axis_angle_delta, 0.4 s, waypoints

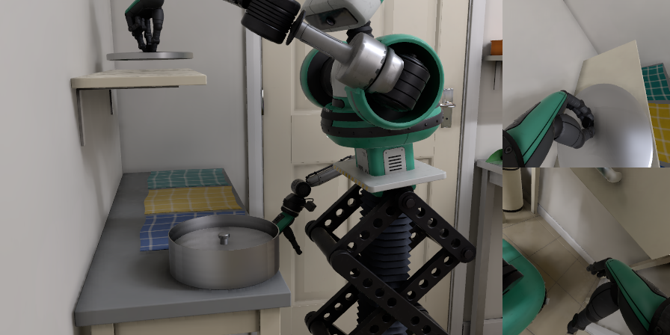R 193 -256 604, -16 -4 -99, 97 17 -17, 96, tips 15 -12 123, 21 106 124, 4 106 125, -13 107 122, -28 104 102. L 553 -133 1239, 1 1 -100, -57 82 1, 9, tips 15 -34 124, 24 -57 125, 7 -59 125, -10 -42 56, -22 -41 51. Base. Camera 506 1237 1211, -14 -97 -21, -99 15 -2

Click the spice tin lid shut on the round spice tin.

right position: 0.0 0.0 0.0; thumb: 0.0 0.0 0.0
left position: -3.7 15.4 1.0; rotation: -0.31 0.95 0.10 0.4; gripper: 0.0; thumb: 0.3 -2.4 -0.9; index: -0.3 1.1 -0.5; middle: -0.1 1.0 -0.5; ring: 0.0 0.1 0.1; little: 0.0 0.0 0.0
base: 0.0 0.0 0.0
